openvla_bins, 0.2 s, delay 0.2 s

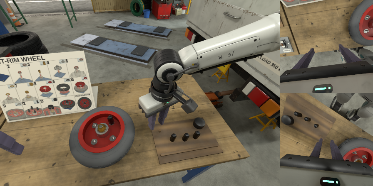R 62 116 472, -1 69 73, -86 36 -35, 33. L -398 166 341, 1 69 72, 98 -13 12, 104. Base. Camera 1364, 0 -69 -72

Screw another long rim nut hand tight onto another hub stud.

152 136 130 129 90 87 67 128 128 128 128 128 128 208 128 128 128
